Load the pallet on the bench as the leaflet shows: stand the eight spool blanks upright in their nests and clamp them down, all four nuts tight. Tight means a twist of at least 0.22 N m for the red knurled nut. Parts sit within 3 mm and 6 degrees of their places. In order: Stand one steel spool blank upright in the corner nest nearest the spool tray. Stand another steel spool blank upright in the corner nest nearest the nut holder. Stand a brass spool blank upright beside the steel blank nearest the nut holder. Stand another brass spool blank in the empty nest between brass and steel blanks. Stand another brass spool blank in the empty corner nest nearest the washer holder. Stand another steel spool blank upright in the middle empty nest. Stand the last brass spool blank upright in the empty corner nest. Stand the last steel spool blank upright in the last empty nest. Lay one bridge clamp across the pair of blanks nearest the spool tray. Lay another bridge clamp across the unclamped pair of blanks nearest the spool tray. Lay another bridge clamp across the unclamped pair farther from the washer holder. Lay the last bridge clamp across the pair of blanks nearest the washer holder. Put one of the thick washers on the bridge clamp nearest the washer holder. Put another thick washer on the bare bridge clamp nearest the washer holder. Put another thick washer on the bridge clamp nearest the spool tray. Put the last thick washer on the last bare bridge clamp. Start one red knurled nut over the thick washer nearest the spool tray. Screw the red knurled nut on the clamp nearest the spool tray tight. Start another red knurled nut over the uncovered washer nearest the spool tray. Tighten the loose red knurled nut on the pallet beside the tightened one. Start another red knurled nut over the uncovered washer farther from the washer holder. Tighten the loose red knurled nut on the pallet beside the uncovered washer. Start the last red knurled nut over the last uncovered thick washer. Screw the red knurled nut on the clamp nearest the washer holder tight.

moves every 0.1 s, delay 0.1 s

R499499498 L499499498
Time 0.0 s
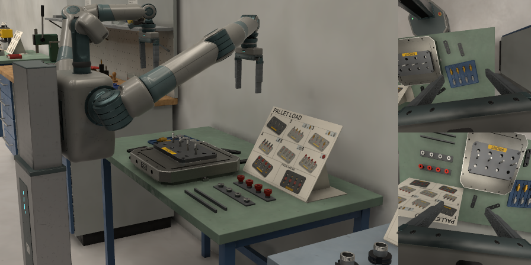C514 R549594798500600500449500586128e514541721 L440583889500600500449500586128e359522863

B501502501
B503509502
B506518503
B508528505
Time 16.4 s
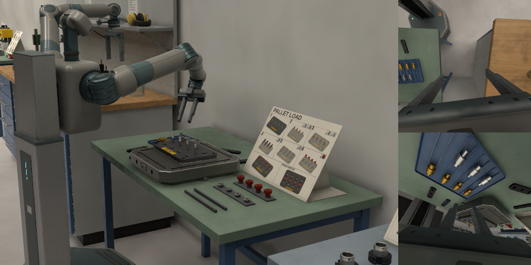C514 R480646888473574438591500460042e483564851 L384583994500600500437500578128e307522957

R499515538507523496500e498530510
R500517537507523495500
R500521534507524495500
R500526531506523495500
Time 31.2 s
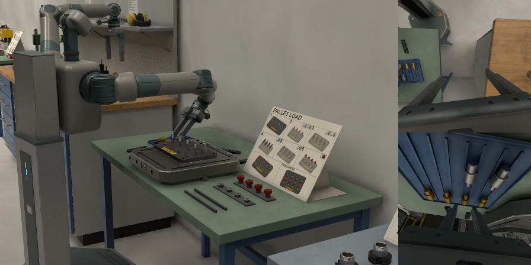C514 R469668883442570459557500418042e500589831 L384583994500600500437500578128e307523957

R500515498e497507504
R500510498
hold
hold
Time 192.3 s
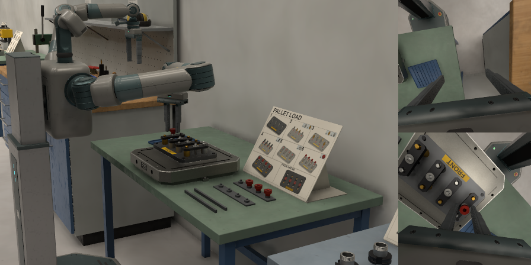C514 R470643824500600500407500537039e499571744 L413583965500600500453500588128e331522943

R500500499500472500500e500502502
R499500499500515500500
R499500499500549500500
R499500499500566500500
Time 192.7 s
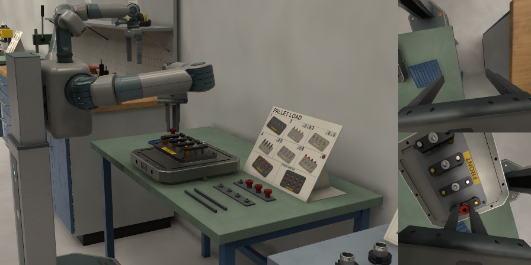C514 R470643824500600500401500513028e499572744 L413583965500600500453500588128e331522943

R500500499500572500500e499492499
R500500499500573500500
R500500499500573500500
R501500499500574500500e498491501
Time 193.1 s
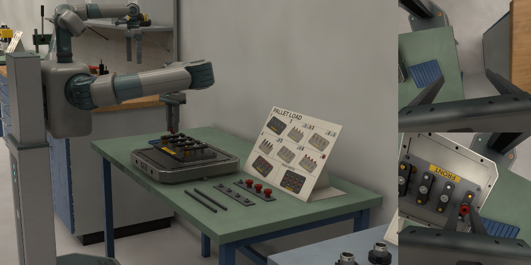C514 R470643824500600500439500579028e498570744 L413583965500600500453500588128e331522943

R501500498500574500500
R501500498500574500500
R501500498500574500500e498491501
R501500497500574500500
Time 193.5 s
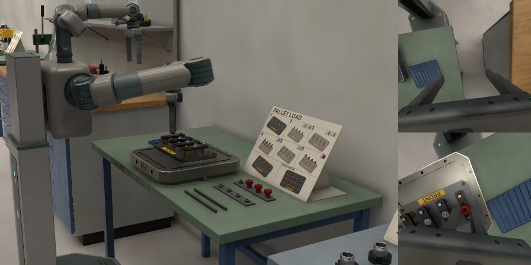C514 R469643824500600500516500599028e498567744 L413583965500600500453500588128e331522943

R501500497500574500500
R501500497499574500500e498491502
R501500496499574500500
R501500496499574500500
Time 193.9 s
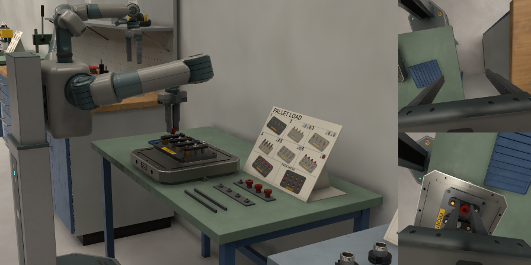C514 R470643824500600501583500556028e497564744 L413583965500600500453500588128e331522943

R500500496499574500500e498490501
R500500496499574500500e497488503
R500500496499574500500e497488503
R499500496499574500500e498489501
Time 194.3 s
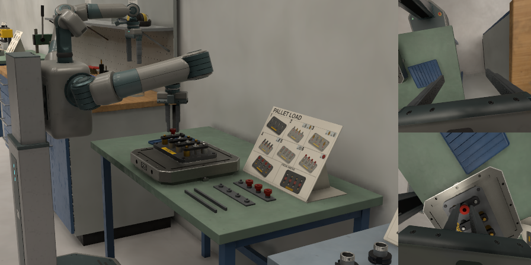C514 R470643825500600501597500477028e496561744 L413583965500600500453500588128e331522943

R499500496500574501500e497490501
R499500496500574501500e497490501
R498500496500574501500e497490501
R498500496500574501500e496489503
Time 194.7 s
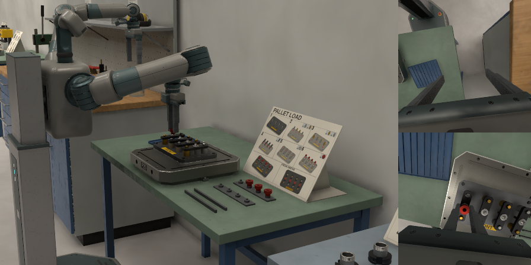C514 R470643824500600500549500413028e495557745 L413583965500600500453500588128e331522943

R498500496500574501500e496489503
R498500497500574501500e496488503
R498500497500574501500
R498500497500571501500
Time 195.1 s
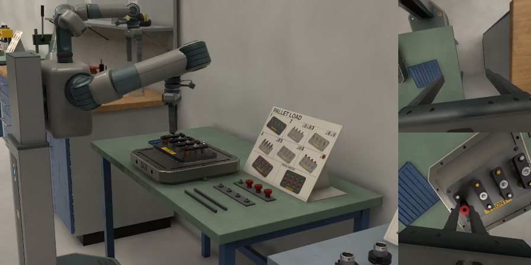C514 R470644824500600500470500405028e494553745 L413583965500600500453500588128e331522943

R498500498500551501500
R498500498500529500500
hold
hold
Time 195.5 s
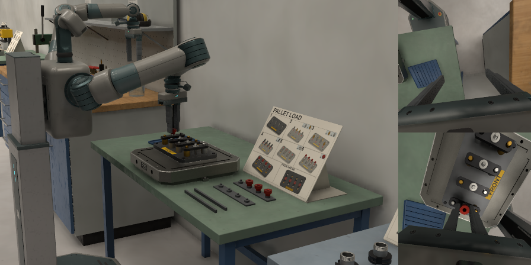C514 R470644824500600500425500434028e493550746 L413583965500600500453500588128e331522943

hold
hold
R498500498500477500510
R498500498500454500500e503509500
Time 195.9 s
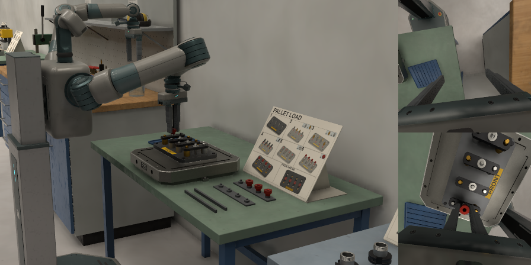C514 R470644824500600500424500435028e493550746 L413583965500600500453500588128e331522943

R499500499500436500500
R500499499500429500500
R500499499500427500500e504513499
R500499499500427500500
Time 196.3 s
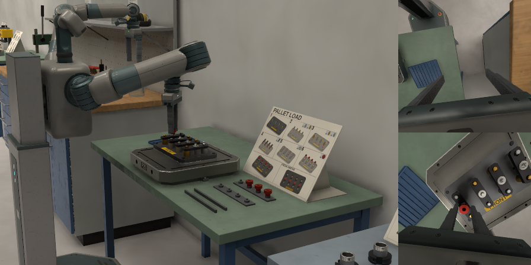C514 R470644824500600500482500402038e494553745 L413583965500600500453500588128e331522943

R500499499500426500500
R499500499500426500500e504512499
R500500499500426500500
R499500499500426500500
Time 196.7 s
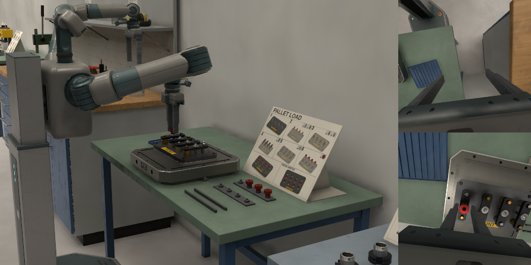C514 R470644824500600500559500420038e495557745 L413583965500600500453500588128e331522943

R499499499501426500500e503512499
R500499499500426500500
R499499499500426500500
R499500499500427500500e503511499
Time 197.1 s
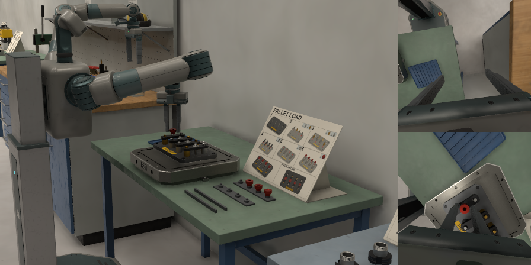C514 R470644824500600500599500489038e496560744 L413583965500600500453500588128e331522943

R500500499500427500500
R500500499500426500500
R500499498500426500500e502509500
R500499498500426500500
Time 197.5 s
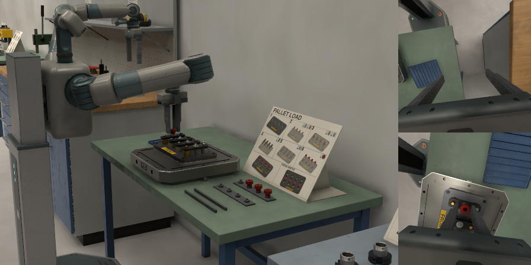C514 R470644824500600500576500565038e497564744 L413583965500600500453500588128e331522943

R499499498500426500500
R499500499500426500500e502510501
R499499499500426500500
R499500499500426500500
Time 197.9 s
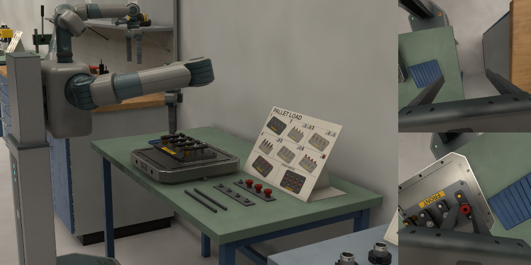C514 R470644824500600500504500600038e498567744 L413583965500600500453500588128e331522943

R499499499500426500500e502509500
R500499499500426500500
R500499499500426500500e501507502
R500499499500427500500
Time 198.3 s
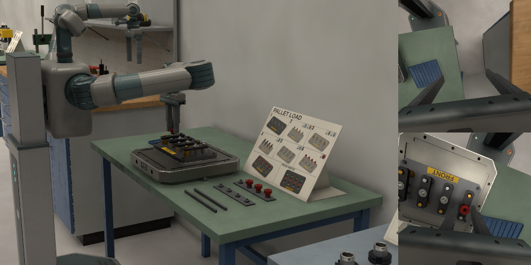C514 R470644824500600500429500571038e498570744 L413583965500600500453500588128e331522943

R500499499500427500500
R500500499500434499462e501506502
R499500499500472499500
R499500499500515499500
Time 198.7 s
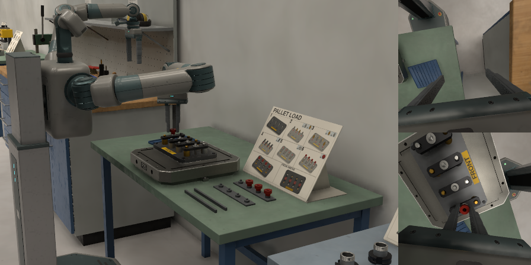C514 R470644824500600500400500502029e499572744 L413583965500600500453500588128e331522943

R499500499500549500500e499494501
R499500499500566500500
R500500499500572500500
R500500499500573500500
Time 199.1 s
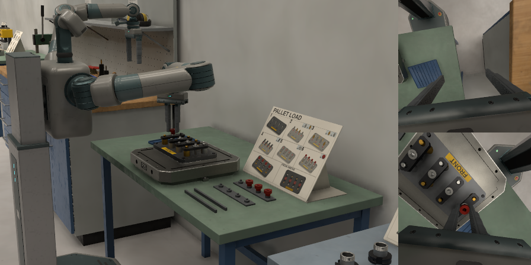C514 R470644824500600500412500548029e498571744 L413583965500600500453500588128e331522943

R500500498500574500500e499493499
R500500498500574500500
R501500498500574500500e498490500
R501500498500574500500
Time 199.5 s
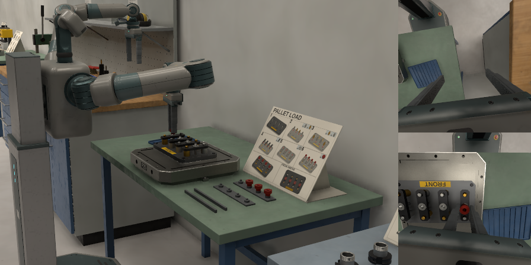C514 R470644824500600500475500597029e498569744 L413583965500600500453500588128e331522943

R501500498500574500500
R501500497500574500500e498491500
R501500497500574500500
R501500497500574500500
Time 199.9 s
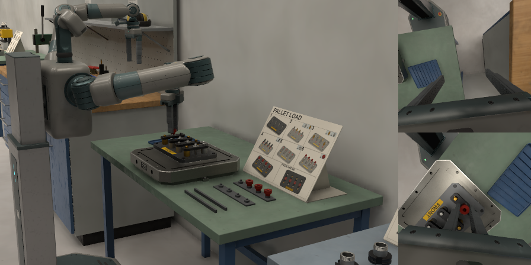C514 R470644824500600501554500584029e498566744 L413583965500600500453500588128e331522943

R500500497499574500500e498490502
R500500496499574500500
R500500496499574500500
R500500496499574500500e497488503
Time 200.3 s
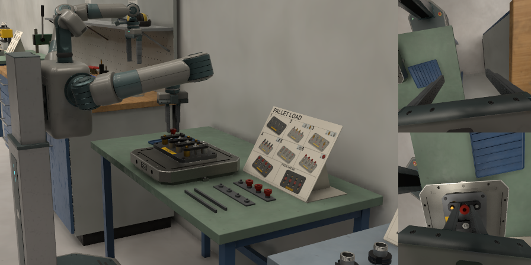C514 R470644824500600501598500517029e497563744 L413583965500600500453500588128e331522943

R500500496499574500500e497488502
R499500496499574500500e497488502
R499500497499574500500e498489501
R499500497499574500500
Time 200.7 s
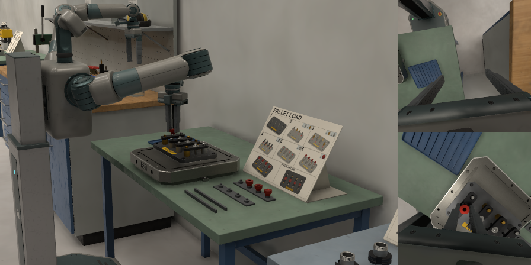C514 R470644824500600501580500440028e496559744 L413583965500600500453500588128e331522943

R499500497500574500500
R499500497500574500500e497489503
R499500497500574501500
R499500497500574501500e496488502
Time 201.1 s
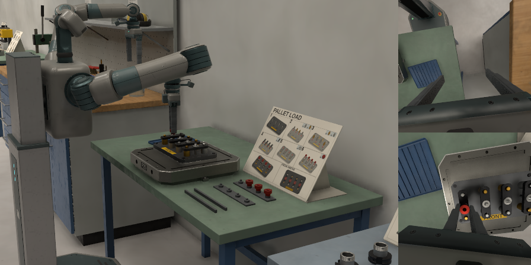C514 R470644824500600500510500400028e495556745 L413583965500600500453500588128e331522943

R499500497500574501500
R499500497500570500500
R499500497500551500500
R499499497500529500500e497493503
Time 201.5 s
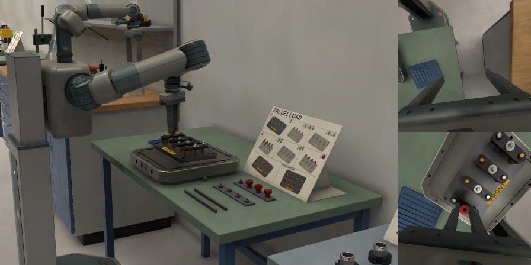C514 R470644824500600500436500423028e494552746 L413583965500600500453500588128e331522943

hold
hold
hold
hold
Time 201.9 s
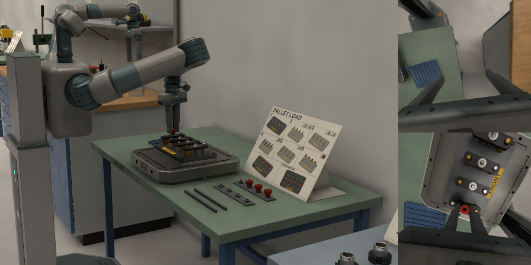C514 R470644824500600500424500435028e493550746 L413583965500600500453500588128e331522943

R499499498500477500510
R499499498500454500500
R499499499500436500500
R500500499500429500500e505513498
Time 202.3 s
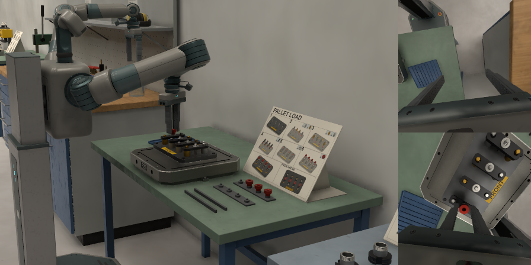C514 R470644824500600500445500417038e493551746 L413583965500600500453500588128e331522943

R500500499500427500500
R500499499500427500500
R499499499500427500500e504513499
R499500499500426500500
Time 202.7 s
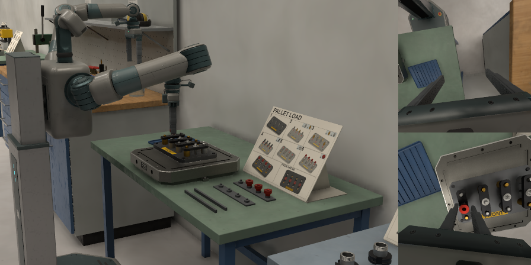C514 R470644824500600500522500402038e495555745 L413583965500600500453500588128e331522943

R500500499500426500500e504511498
R500500499500426500500
R500499499501426500500
R499499498500426500500e503511499
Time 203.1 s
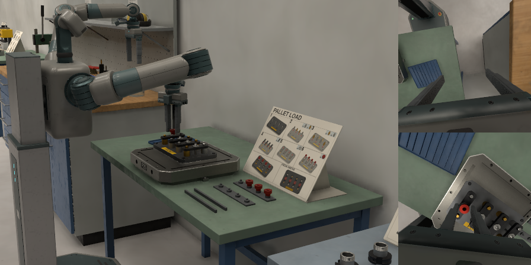C514 R470644824500600500587500450038e496559745 L413583965500600500453500588128e331522943

R499499499500426500500
R499499499500426500500
R499499499500426500500e503511499
R500500499500426500500
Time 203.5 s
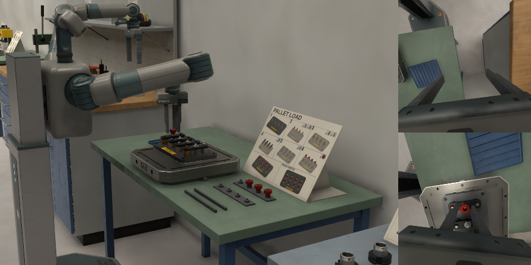C514 R470644824500600500596500530038e497562744 L413583965500600500453500588128e331522943

R500499498500427500500e502508499
R500500499500427500500
R499499499500426500500
R499499499500426500500e502509500
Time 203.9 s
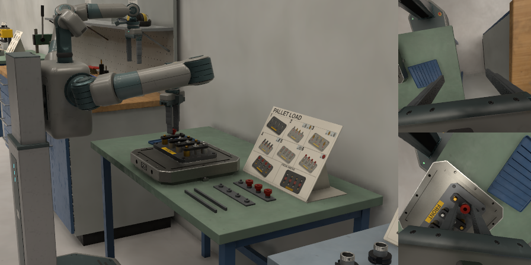C514 R470644824500600500544500590038e497565744 L413583965500600500453500588128e331522943

R500499498500426500500
R500500499500426500500
R499500499500426500500e502509500
R499499499500426500500
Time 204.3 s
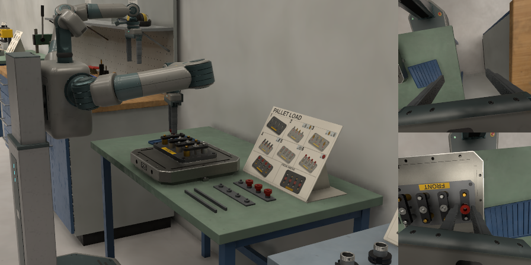C514 R470644824500600500464500593038e498569744 L413583965500600500453500588128e331522943

R499499499500426500500
R500499499500426500500e501506501
R500500499500426500500
R500499499500434499462
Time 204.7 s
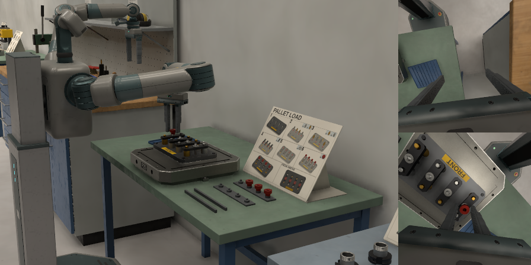C514 R470644824500600500407500536038e499571744 L413583965500600500453500588128e331522943

R499499499500472499500
R499499499500516500500e500498500
R499499499500550500500
R499499499500566500500
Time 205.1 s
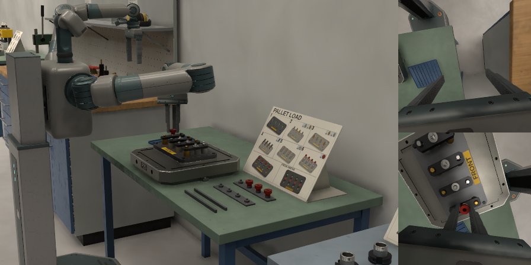C514 R470644824500600500401500513029e499573744 L413583965500600500453500588128e331522943

R500499499500571500500e499492499
R500499499500573500500
R500499498500574500500
R500499498500574500500e498491501
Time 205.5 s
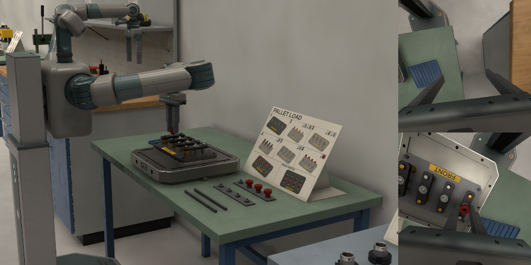C514 R470644824500600500439500579029e498570744 L413583965500600500453500588128e331522943

R501499498500574500500
R501499498500574500500
R501499498500574500500e498491501
R501499497500574500500
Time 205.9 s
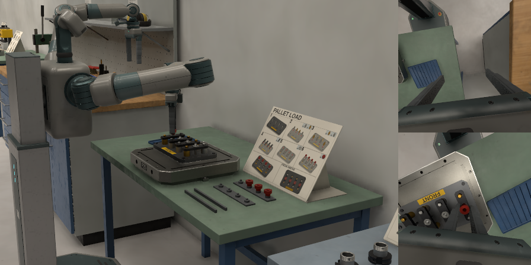C514 R470644824500600500516500599029e498567744 L413583965500600500453500588128e331522943

R501499497500574500500
R501499497500574500500e498491500
R500499497500574500500
R500499496500574500500e497488501
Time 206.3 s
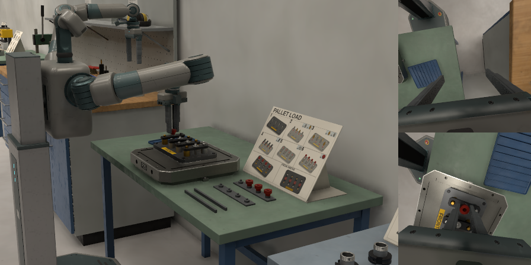C514 R470644824500600501583500556029e497565744 L413583965500600500453500588128e331522943

R500499496499574500500e498489501
R500499496499574500500e498489501
R500499496499574501500e497489502
R499499496500574501500
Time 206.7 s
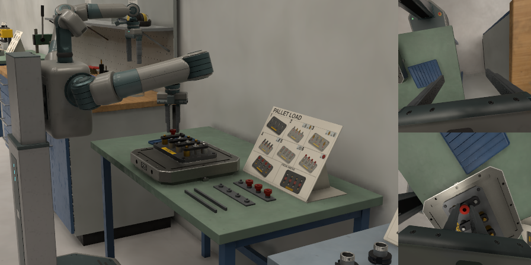C514 R470644824500600501597500477029e496561744 L413583965500600500453500588128e331522943

R499499496500574501500
R499499496500574501500e497490502
R498499496500574501500e496487502
R498499496500574501500
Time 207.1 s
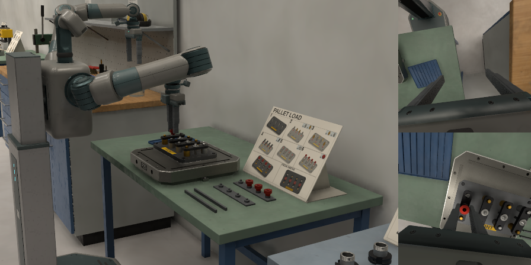C514 R470644824501600501549500413029e495558745 L413583965500600500453500588128e331522943

R498499497500574501500
R498499497500574501500
R498499497500574501500e496488502
R498499497500570501500
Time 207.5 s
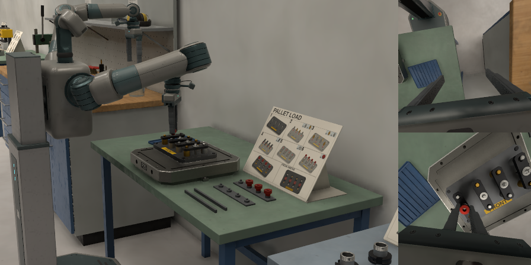C514 R470644824501600500470500405029e494554746 L413583965500600500453500588128e331522943

R498499498500551501500
R498499498500530500500
hold
hold
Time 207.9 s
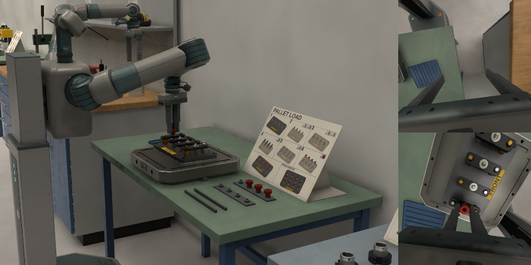C514 R470644824500600500425500434029e493550746 L413583965500600500453500588128e331522943

hold
hold
R498498498500476500510
R498498498500453500500
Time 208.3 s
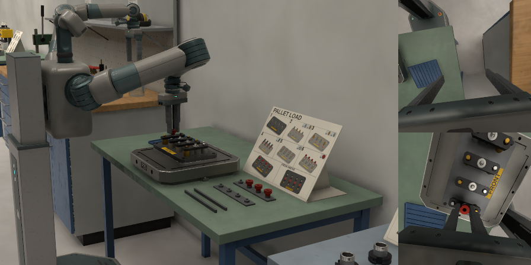C514 R470644824500600500424500435030e493550746 L413583965500600500453500588128e331522943

R499499498500436500500e504512498
R500500499500430500500
R500500499500427500500
R500499499500426500500e504513499
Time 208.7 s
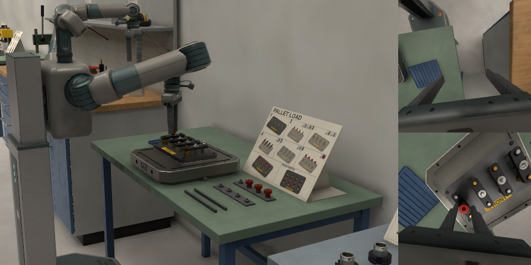C514 R470644824500600500481500402039e494553745 L413583965500600500453500588128e331522943

R500499499500426500500
R500499499500426500500
R500499499500426500500e504512499
R499500499500426500500
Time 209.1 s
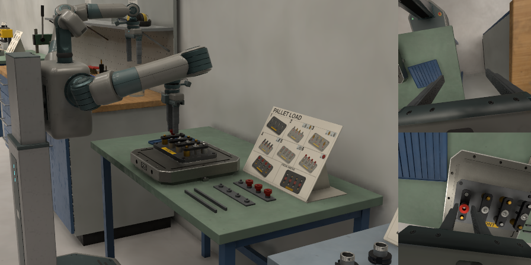C514 R470644824500600500559500420039e495557745 L413583965500600500453500588128e331522943

R499499499500426500500
R499500499500427500500e503511500
R499499499500427500500
R500499498500426500500
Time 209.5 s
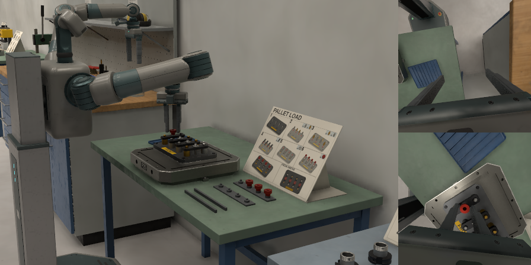C514 R470644824500600500599500489039e496561745 L413583965500600500453500588128e331522943

R500499499500426500500e503510498
R500500499500426500500
R500499499500426500500
R499500499500426500500e502509500
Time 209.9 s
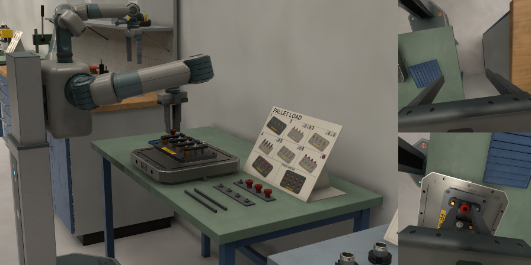C514 R470644824500600500576500565039e497564744 L413583965500600500453500588128e331522943

R499500499500426500500
R499499499500426500500
R499499498500426500500e502510499
R500499498500426500500
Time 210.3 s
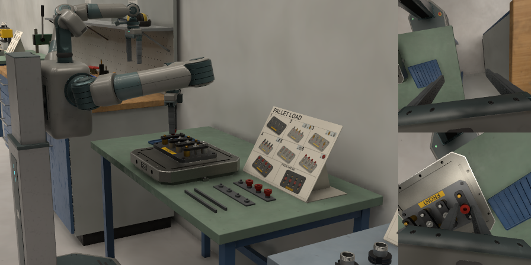C514 R470644824500600500504500600039e498567744 L413583965500600500453500588128e331522943

R500499499500427500500e501507502
R500499499500427500500
R499500499500426500500
R499500499500426500500e502509500
